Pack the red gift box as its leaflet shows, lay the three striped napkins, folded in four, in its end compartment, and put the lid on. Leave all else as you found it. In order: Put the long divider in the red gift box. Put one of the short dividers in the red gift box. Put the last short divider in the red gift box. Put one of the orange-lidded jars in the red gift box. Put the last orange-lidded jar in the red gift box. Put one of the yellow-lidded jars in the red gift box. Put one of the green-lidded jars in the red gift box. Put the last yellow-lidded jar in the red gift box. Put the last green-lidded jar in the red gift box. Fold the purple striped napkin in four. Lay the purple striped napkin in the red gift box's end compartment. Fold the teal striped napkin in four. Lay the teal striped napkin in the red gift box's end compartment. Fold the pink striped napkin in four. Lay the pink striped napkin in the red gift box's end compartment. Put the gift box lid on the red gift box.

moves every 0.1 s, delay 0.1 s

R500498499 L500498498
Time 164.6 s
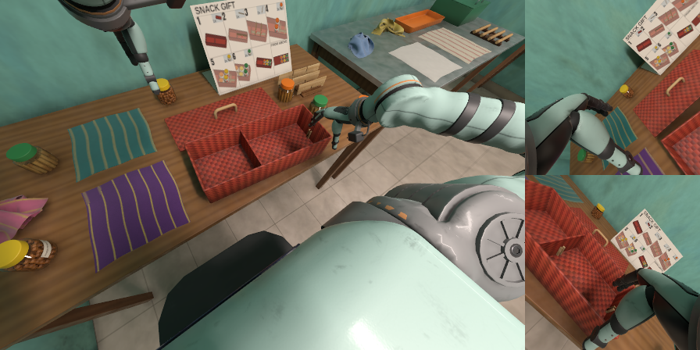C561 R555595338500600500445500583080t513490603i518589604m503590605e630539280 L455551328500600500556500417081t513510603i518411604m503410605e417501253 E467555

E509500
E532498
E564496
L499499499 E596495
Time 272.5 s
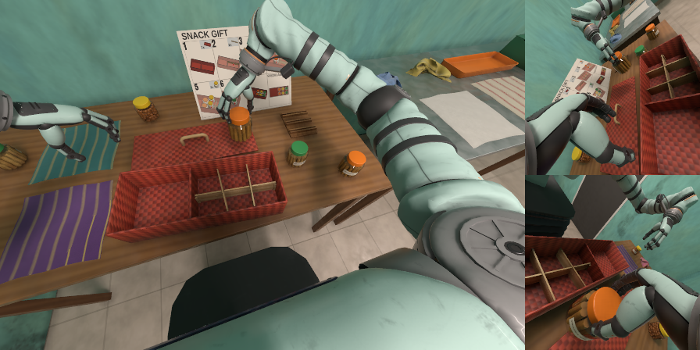C559 R490583345500600500417500444050t512506605i518570606m503569605e569559326 L423573308500600500439500421056t513495604i518426606m503427605e375558232 E483552

R479498471499487501500
R479499471500487500500
R479498470500487500500
R478498470499487500500
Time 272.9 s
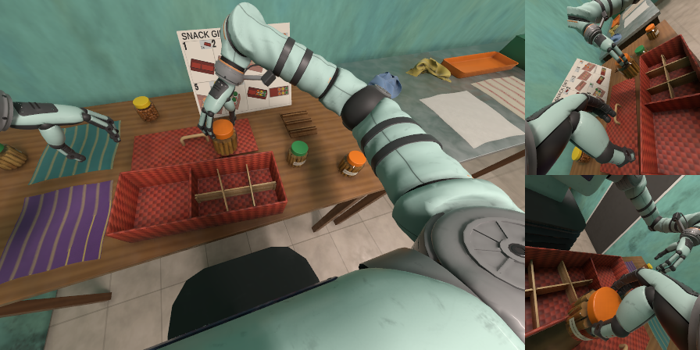C559 R480584332500600499430500429050t512506605i518570606m503569605e561559326 L423573308500600500439500421056t513495604i518426606m503427605e375558232 E483552

R479499471499487501500
R481501473500488501500
R483505477500490500500
R486509484500493500500
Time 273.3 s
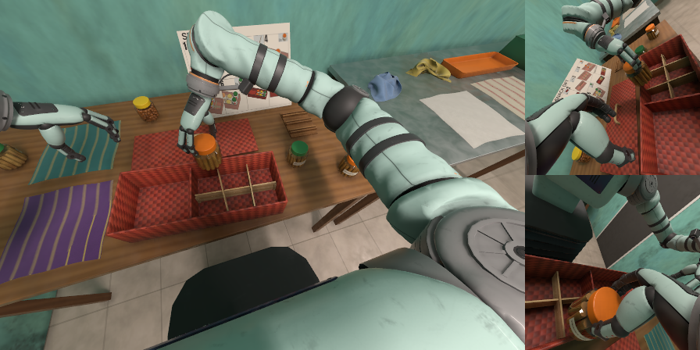C559 R471585320500600499445499417050t512506605i518570606m503569605e550560326 L423573308500600500439500421056t513495604i518426606m503427605e375558232 E483552

R490512490500496501500
R494512494
R497509497t500523497m501493499 L502498499
R500503498500500500500
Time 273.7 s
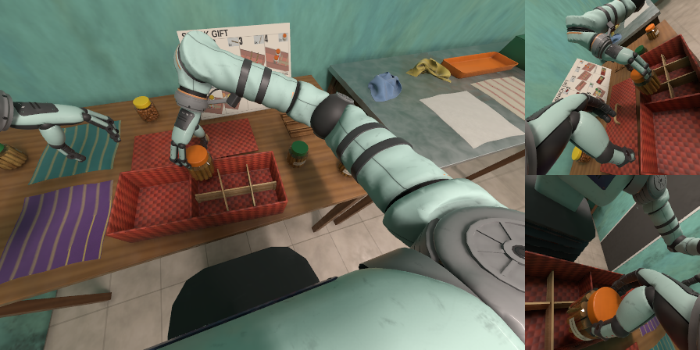C559 R466590316500600499449499414050t512506605i518570606m503570605e545563324 L424573308500600500439500421056t513495604i518426606m503427605e375558232 E483552

hold
R501498499
hold
R501499499
R502503499
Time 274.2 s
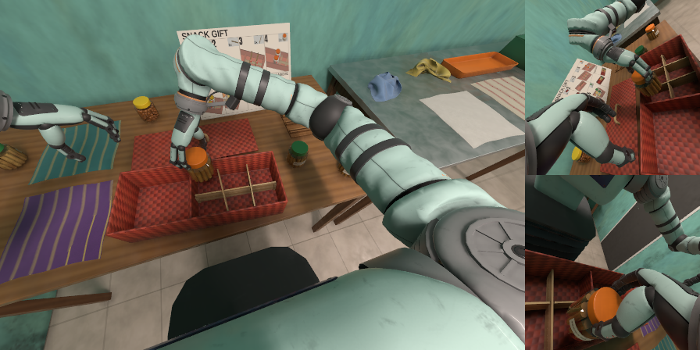C559 R466591316500600499450499414050t511506605i518570606m504570605e544564323 L424573308500600500439500421056t513495604i518426606m503427605e375558232 E483552

R502507499501500500500
R502509500
R502511499
R501514499
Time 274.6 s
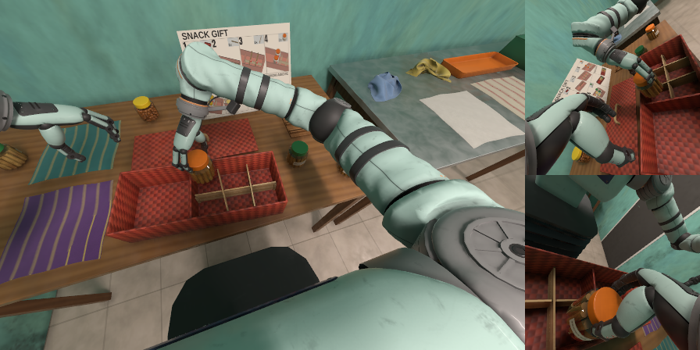C559 R466594316501600499449500414050t511506605i518570606m504570605e544566323 L424573308500600500439500421056t513495604i518426605m503427605e375558232 E483552

R501516499t503523497
R501516499501500501500
R502517499
R502517499
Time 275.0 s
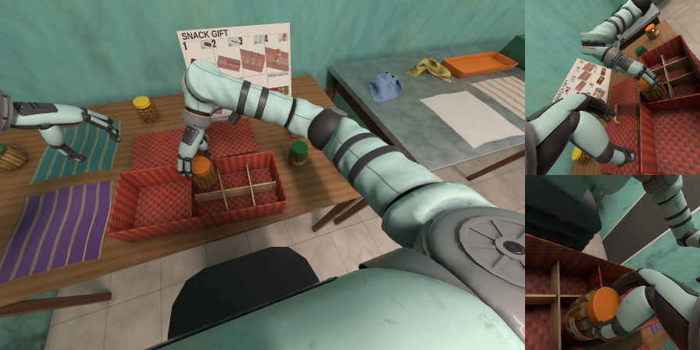C559 R466602316500600500450500414050t512506605i518570606m504570605e545571322 L424573308500600500439500421056t513495604i518426605m503427605e375558232 E483552

R501516499500500500500
R501514499
R502512499
R502510499
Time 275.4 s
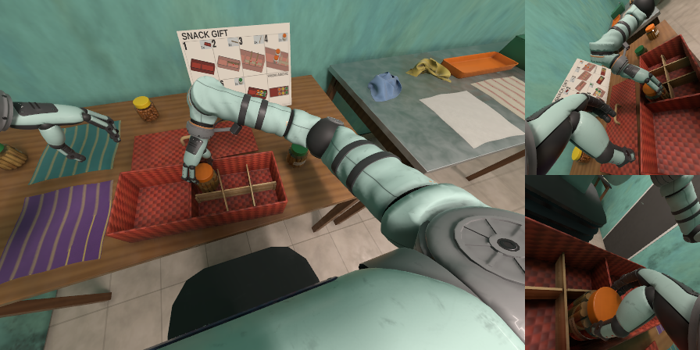C559 R466610316500600500450500414050t512506605i518570606m504570605e545575320 L424573308500600500439500421056t513495604i518426606m503427605e375558232 E483552

R501508499
R501506500
R501504499
R501501499
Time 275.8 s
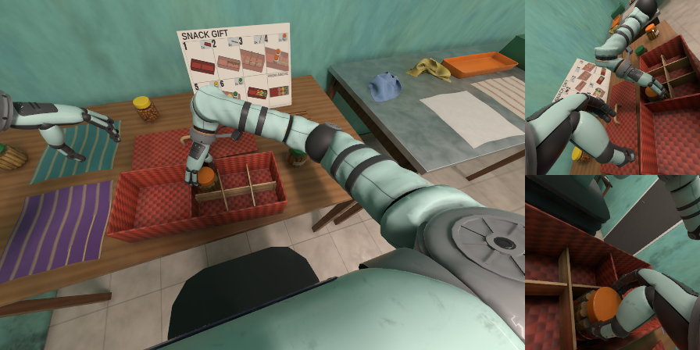C559 R466615316500600500450500414050t512506605i518570606m504570605e545578319 L424573308500600500439500421056t513495604i518426605m503427605e375558232 E483552

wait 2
Rt501517498i499488498m500494499
Rt500506500i500496500m500498500
Rt500499500i500501500m500501500
Rt500499500i500501500m500502500
Rt500499500i500502500m500502500
Rt500498500i500502500m500503500
Rt500497500i500504500m500504500
Rt500497500i500503500m500503500
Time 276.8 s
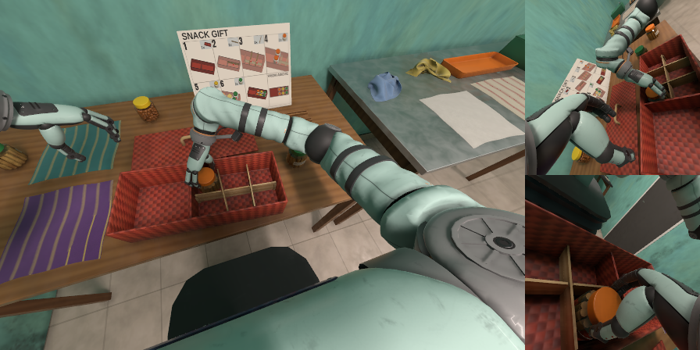C559 R466615316500600500450500414057t512503605i518573605m503573605e545578318 L424573308500600500439500421056t513495604i518426605m503427605e375558232 E483552

Rt500499500i500503500m500503500
hold
Rt500501500
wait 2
R501493499
R501486499
R502481499
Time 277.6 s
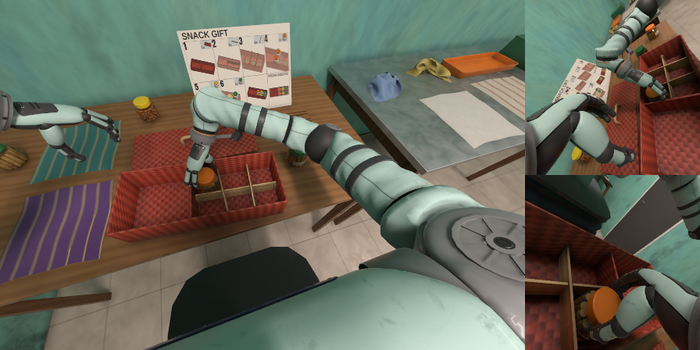C559 R466614316500600500450500414062t512502605i518576606m503576605e545578319 L424573308500600500439500421056t513495604i518426605m503427605e375558232 E483552

R502477500
R504472500500501500500
R507470501500502500500
R518474505500507500500
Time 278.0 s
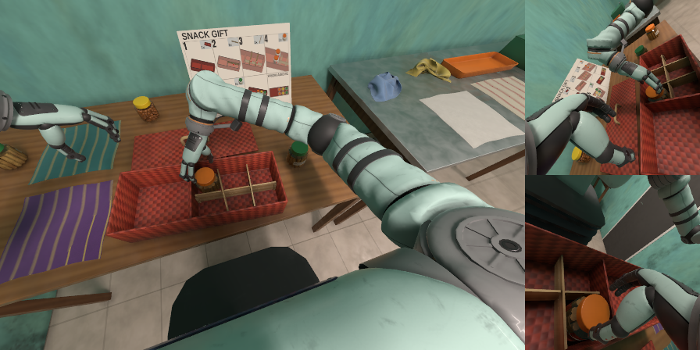C559 R466605316500600500449500414062t512502605i518576606m503576605e546572321 L424573308500600500439500421056t513495604i518426605m503427605e375558232 E483552

R530481509499511500500
R537489511499513500500
R539496512500515500500
R539499512500515500500
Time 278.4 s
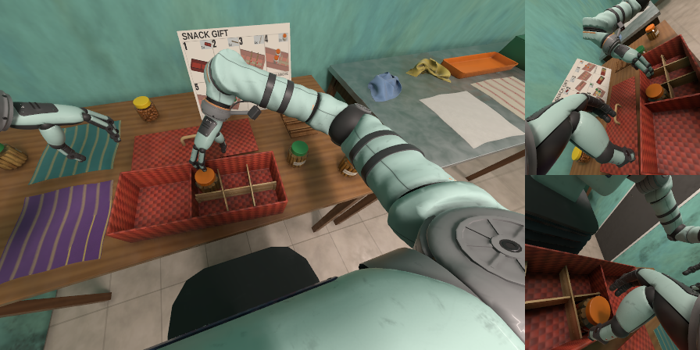C559 R477596320500600500437500423062t512502605i518576606m503576605e559569324 L424573308500600500439500421056t513495604i518426605m503427605e375558232 E483552

R539499512499515499500
R539498512499515499500
R539498512500515500500
R539499512500515500500
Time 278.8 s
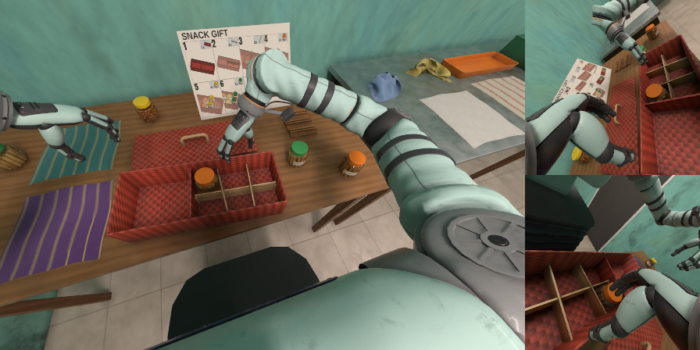C559 R494596326500600500420500440062t512502605i518576606m503576605e579569322 L423573308500600500439500421056t513495604i518426605m503427605e375558232 E483552

R539499512500515500500
R539498512500515499500
R540498511499515499500
R540499510499515500500e533496479
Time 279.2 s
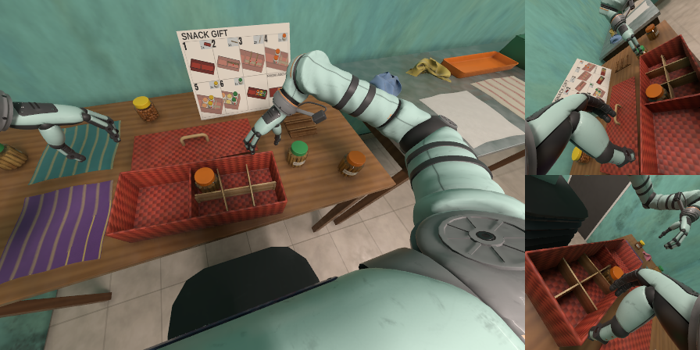C559 R511596332500600501408500461062t512502605i518576606m503576605e597567315 L423573308500600500439500421056t513495604i518426605m503427605e375558232 E483552

R540499509500515500500
R542499508500515499500
R543499506500514499500
R543499504500514500500
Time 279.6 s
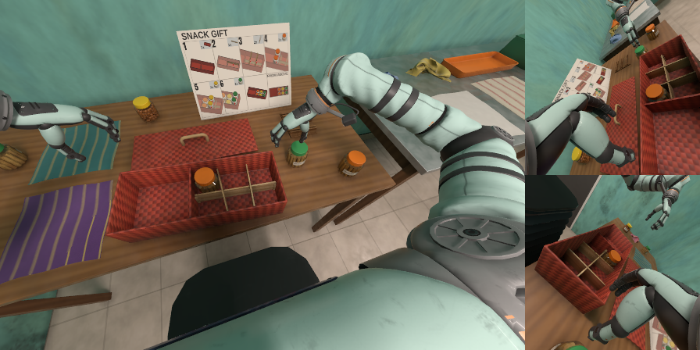C559 R530596337500600500401500483062t512502605i518576606m503576605e613563304 L423573308500600500439500421056t513495604i518426606m503427605e375558232 E483552

R543499503500514500500
R543500502500514499500
R543500501500514499500
R543500500500513499500
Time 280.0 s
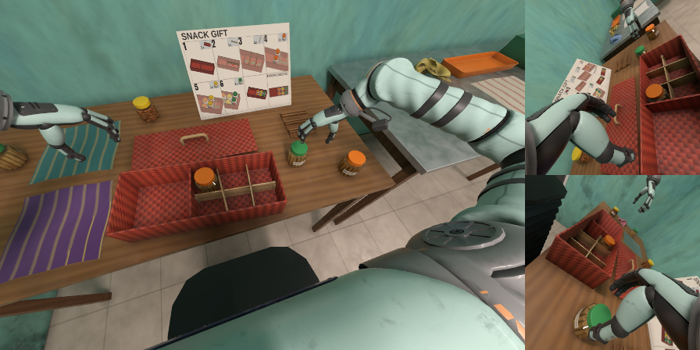C559 R549596339499600500400499506062t512502605i518576606m503576605e626554290 L423573308500600500439500421056t513495604i518426605m503427605e375558232 E483552

R544500499500513500500e513471470 Le500501500
R543500498500513500500e510476471
R542500498499513499500e510492472
R541502498499513499500e510510474
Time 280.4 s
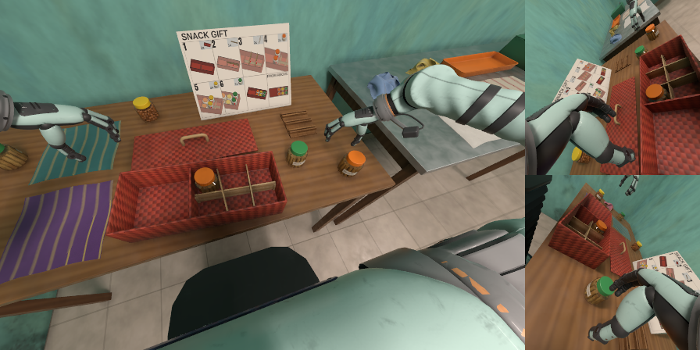C559 R568597340499600501403499526062t512502605i518576606m503576605e632541276 L423573308500600500439500421056t513495604i518426605m503427605e375558232 E483552

R539504498500512499500e509514475
R532510498500509499500e506513482
R522517498499507499500
R513519499
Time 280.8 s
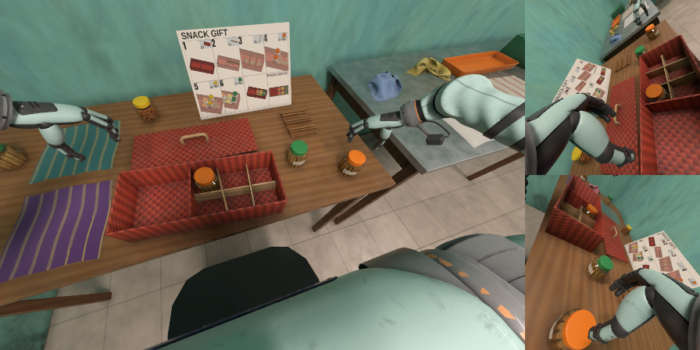C559 R585599339499600501409499542062t512502605i518576606m503576605e636546266 L423573308500600500439500421056t513495604i518426606m503427605e375558232 E483552

R506518499500502499500
R502514499
R500509498
R500504498
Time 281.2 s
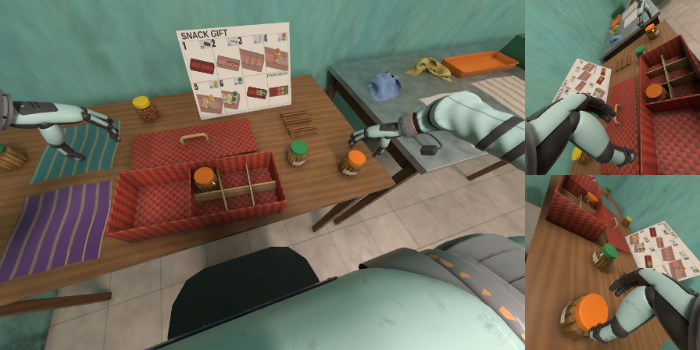C559 R589607340500600500411500546062t512502605i518576606m503576605e637550265 L423573308500600500439500421056t513495604i518426605m503427605e375558232 E483552

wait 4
R499498499
hold
R499498498
hold
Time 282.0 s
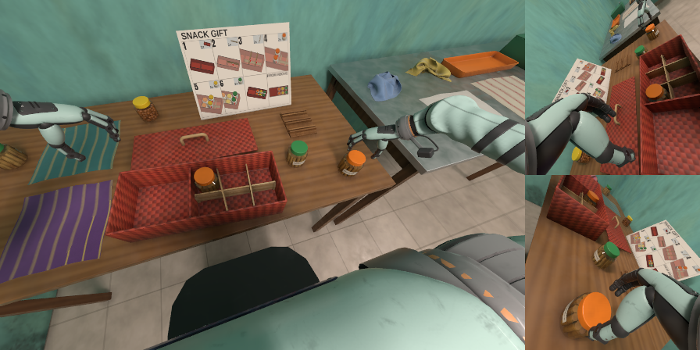C559 R588609340500600500411500546062t512502605i518576606m503576605e637551265 L423573308500600500439500421056t513495604i518426605m503427605e375558232 E483552

hold
R500502499t500497500i500504500m500503500
R500505499t500494500i500506500m500506500
R500507499
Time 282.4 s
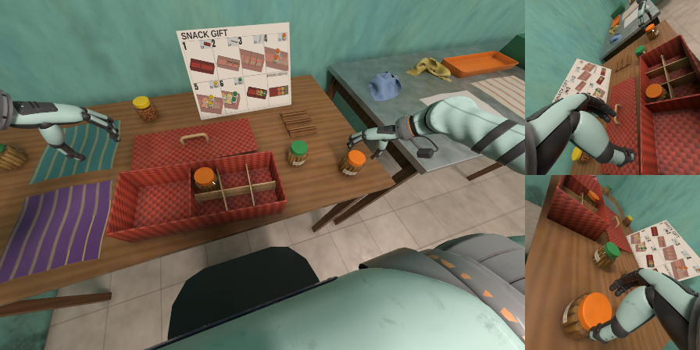C559 R588610339500600500411500546063t512501605i518577606m503577605e637551265 L423573308500600500439500421056t513495604i518426605m503427605e375558232 E483552

R499509499
R499509499i500501500
R500508498501500501500
R500507499
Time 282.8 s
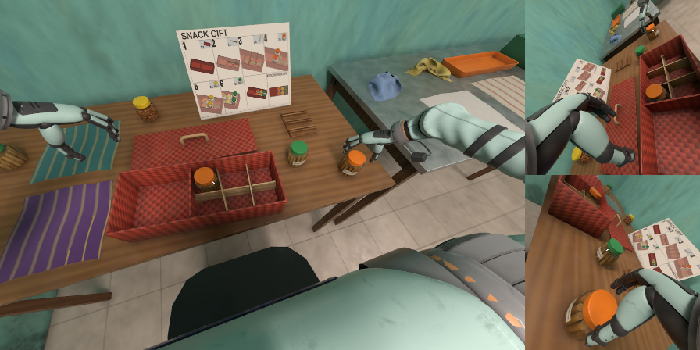C559 R588614339500600500411500546074t512496605i518582605m503582605e636553265 L423573308500600500439500421056t513495604i518426605m503427605e375558232 E483552

R500505499500500500500
R500502499
hold
hold
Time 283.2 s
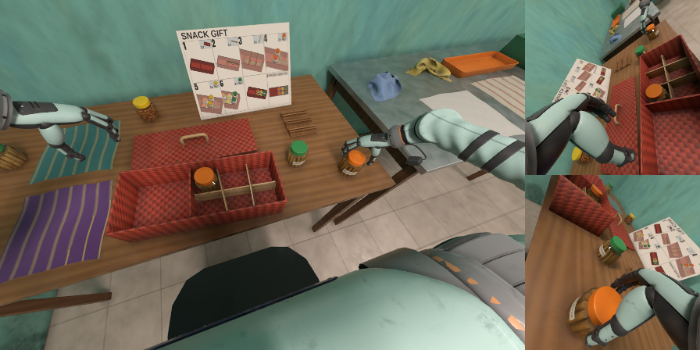C559 R588617339500600500411500546074t512496605i518583606m503582605e636555265 L423573308500600500439500421056t513495604i518426606m503427605e375558232 E483552

Rt500502500i500498500m500498500
Rt500508500i500492500m500492500
Rt500511500i500489500m500488500
Rt500511500i500489500m500489500
Rt500502500i500499500m500499500
Rt501510500i500495500m500498500
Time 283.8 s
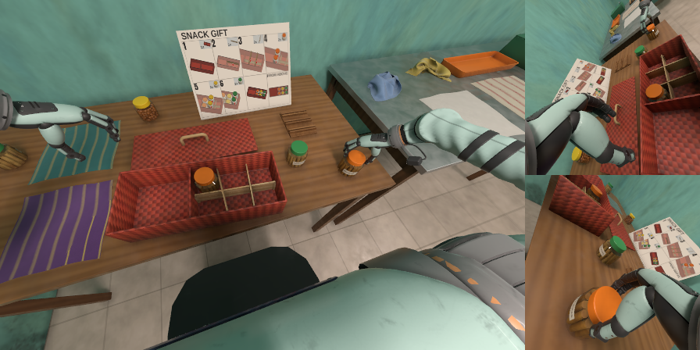C559 R588617340500600500411500546054t512505605i518572606m503572605e636555265 L423573308500600500439500421056t513495604i518426606m503427605e375558232 E483552

Rt501519498i499489499m500495499
Rt501524497i499485499m500493499
Rm500493499
Rt502525495i500482497m501489498
hold
Rt502524496
Ri499484498m500491498
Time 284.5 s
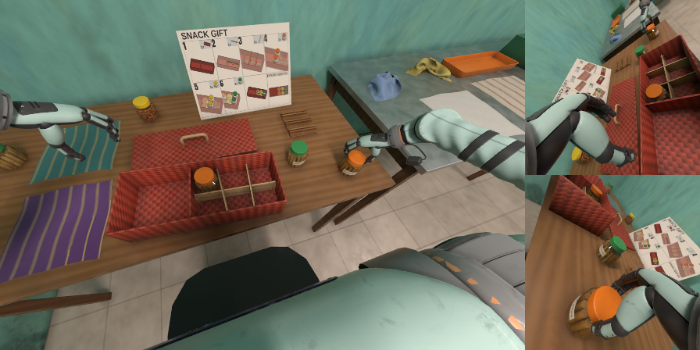C559 R588617340500600500411500546050t513508605i518571605m504571605e636555265 L423573308500600500439500421056t513495604i518426605m503427605e375558232 E483552

Rt501521497i499487499m500493499
Rt501518498i499489499m500494499e499513498
Rt501516499i499491500m500495500e498527494
Rt501514499e496532494
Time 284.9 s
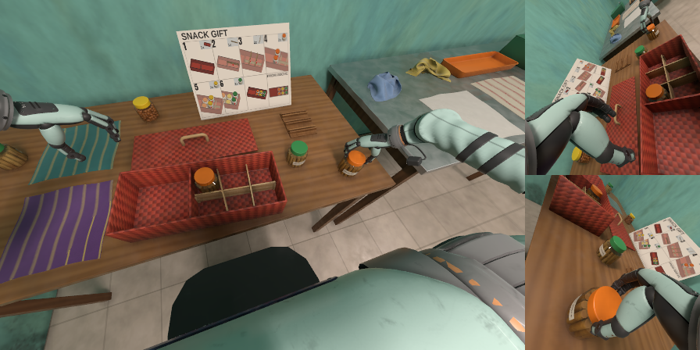C559 R588617340500600500411500546050t512507605i518571605m503570605e636558265 L423573308500600500439500421056t513495604i518426606m503427605e375558232 E483552

R500496499t501515498m500495499e495526497
R499492499t501520498i500487499m500493499e497513499
R499487499t501523496i500485498m500492498e499502502
R499482499
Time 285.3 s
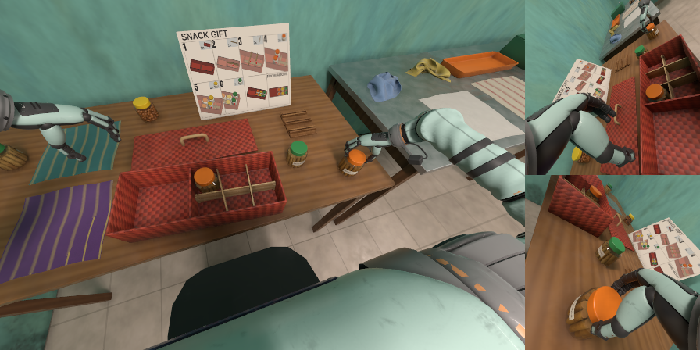C559 R588615340500600500411500546050t513508605i518571605m503571605e634568263 L423573308500600500439500421056t513495604i518426606m503427605e375558232 E483552

R499476499t501522497
R500471500t502521497i499486499
R499468500t501520498i499488499m501494499
R499465500t501518498i499489499
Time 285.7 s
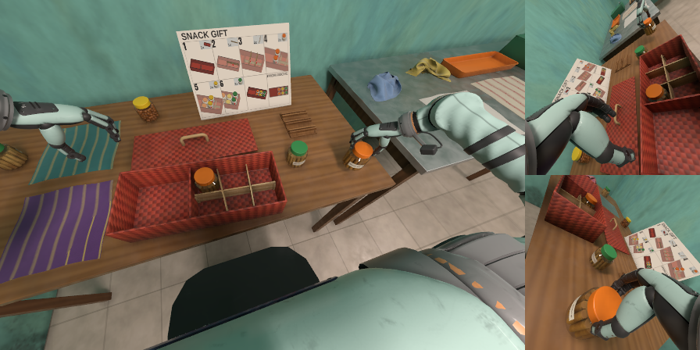C559 R588604340500600500411500546050t513507605i518571605m503570605e636563263 L423573308500600500439500421056t513495604i518426606m503427605e375558232 E483552

R496463500t501517498
R491464500
R483469500
R473479500t501518498
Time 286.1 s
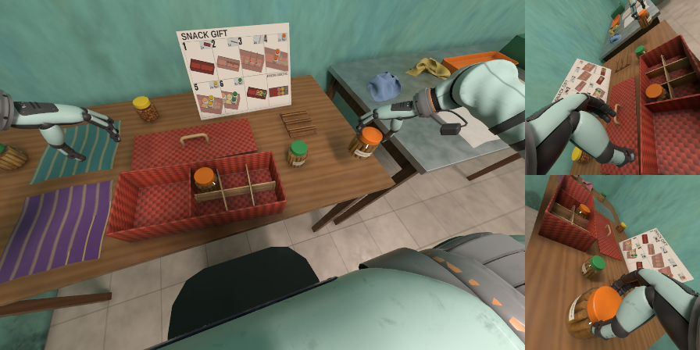C559 R585589340500600500411500546051t512507604i518571605m504570605e636555265 L423573308500600500439500421056t513495604i518426606m503427605e375558232 E483552

R465488500
R463494500
R462497500
R461498499
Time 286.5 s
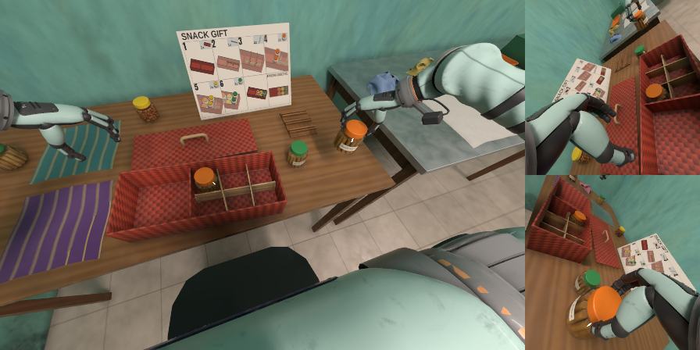C559 R570585341500600500411500546051t512507604i518571605m504570605e634546272 L423573308500600500439500421056t513495604i518426606m503427605e375558232 E483552

R463498499e487473522
R465497499e490497523
R464497499
R463498498
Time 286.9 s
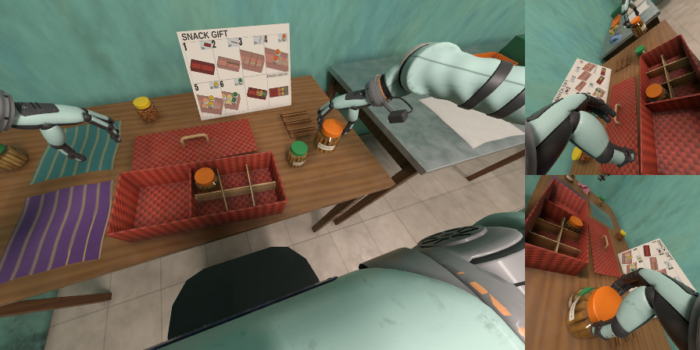C559 R554585341500600500411501546051t512507604i518571605m504570605e630537282 L423574308500600500439500421056t513495604i518426605m503427605e375558232 E483552

R462498495
R462497493
R463497491
R463497488
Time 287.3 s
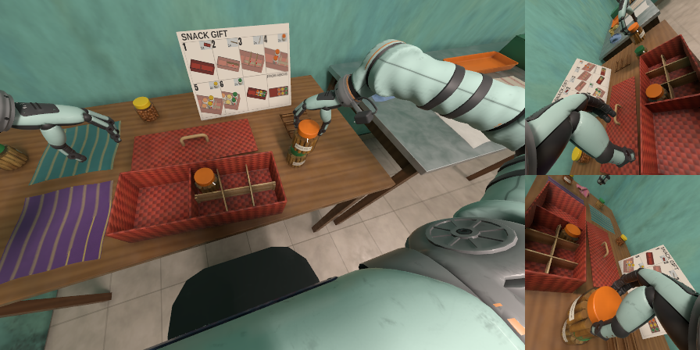C559 R537585339500600500411500546051t512507604i518571605m504570605e623548294 L423574308500600500439500421056t513495604i518426606m503427605e375558232 E483552

R465497486501501500500
R466498484
R467498482
R468498481500500501500
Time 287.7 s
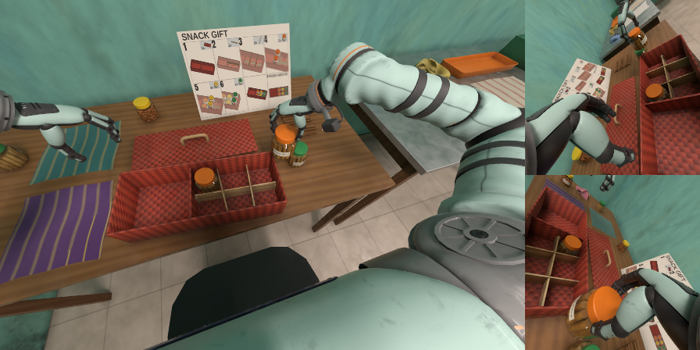C559 R521585333501600500412500547051t512507604i518571605m504570605e614553305 L423574308500600500439500421056t513495604i518426605m503427605e375558232 E483552

R469498479500501501500
R470498477
R471497477
R471497477e467506518
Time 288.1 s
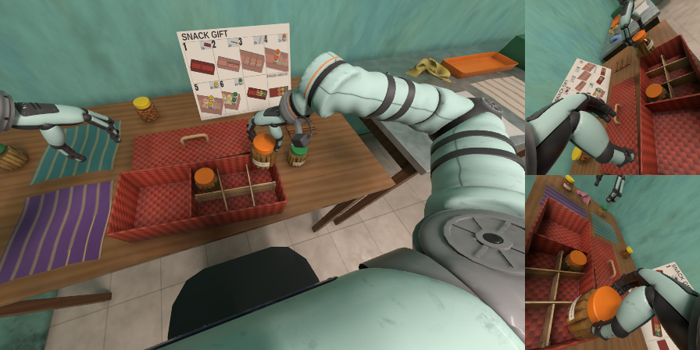C559 R507585323500600500412500548051t512507604i518571605m504570605e602556315 L423574308500600500439500421056t513495604i518426605m503427605e375558232 E483552

R471498476500501501500
R471499476
R471498476
R471498476500501500500
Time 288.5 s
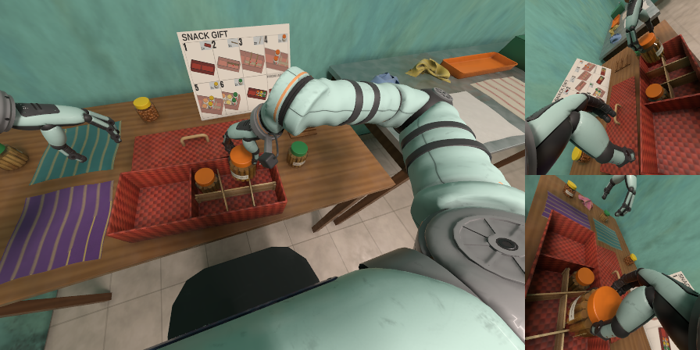C559 R494585313500600500413500549051t512507604i518571605m504570605e586557322 L423574308500600500439500421056t513495604i518426606m503427605e375558232 E483552

R471498477
R471498477
R473499477e461500505
R476501480500501501500
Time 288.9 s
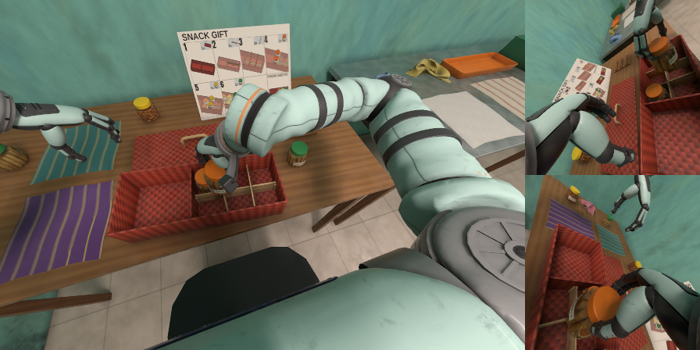C559 R481585303501600501413500550051t512507604i518571605m504570605e568554327 L423574308500600500439500421056t513495604i518426605m503427605e375558232 E483552

R480505484
R486509488
R491510491
R495509494
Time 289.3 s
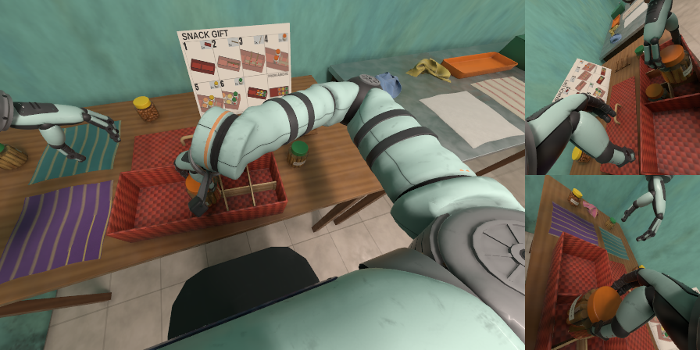C559 R472589297500600501414500551051t512507604i518571605m504570605e554555327 L423573308500600500439500421056t513495604i518426606m503427605e376558232 E483552

R498506497
R500503498
hold
hold
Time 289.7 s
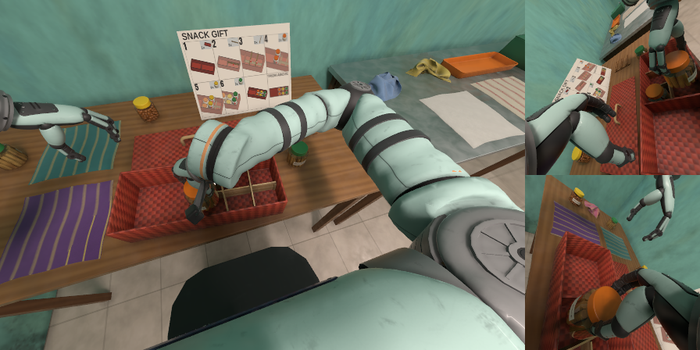C559 R471591295500600501414500551051t512507604i518571605m504570605e552558326 L423573308500600500439500421056t513495604i518426605m503427605e375558232 E483552

hold
hold
hold
R503498500
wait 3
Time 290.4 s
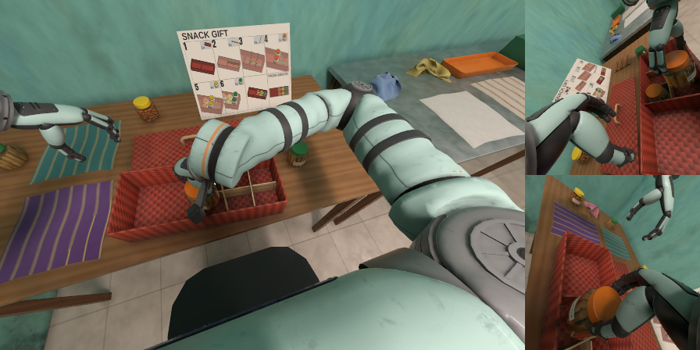C559 R471591296500600501414500551051t512507604i518571605m504570605e553558326 L423573308500600500439500421056t513495604i518426606m503427605e375558232 E483552

R501502499499500501500
R501507500498500501500
R502510500498500500500
R502512499499500500500
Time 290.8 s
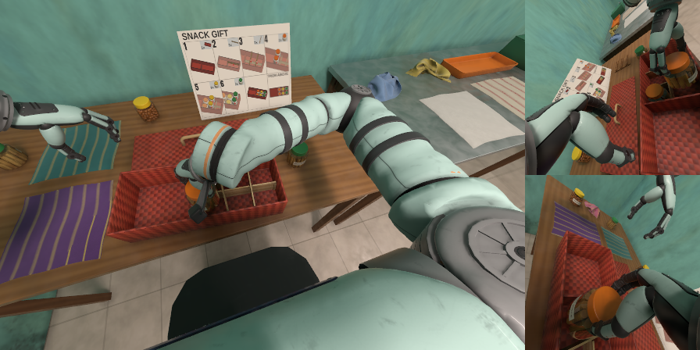C559 R471593296499600499414500551051t512507604i518571605m504570605e554560326 L423573308500600500439500421056t513495604i518426606m503427605e375558232 E483552

R501513499
R501515499
R501517499e504520495
R501517499
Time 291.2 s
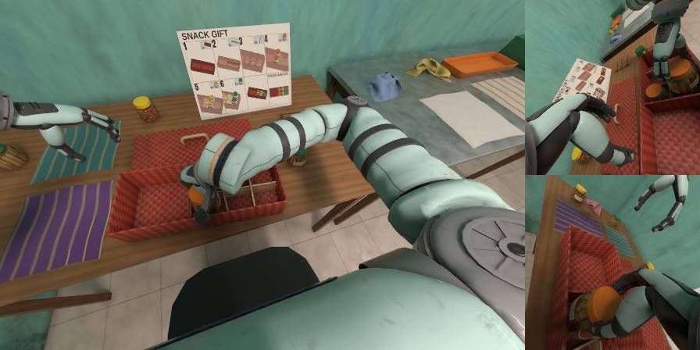C559 R471600296499600498414501551051t512507604i518571605m504570605e555566325 L423573308500600500439500421056t513495604i518426605m503427605e375558232 E483552

R502516499
R502516499
R501514499
R501512499
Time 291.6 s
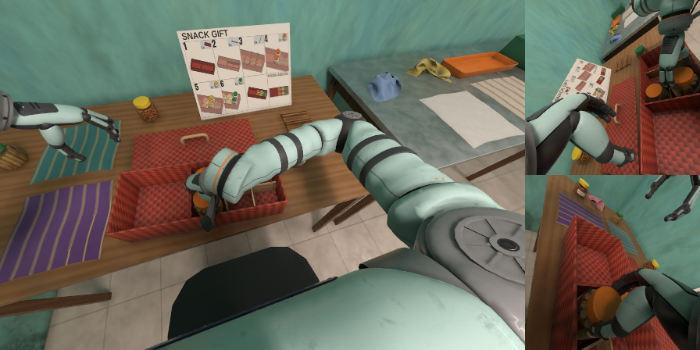C559 R471608296499600498414500551051t512507604i518571605m504570605e556573322 L423573308500600500439500421056t513495604i518426606m503427605e375558232 E483552

R501510499
R501508499
R501506500
R502504500
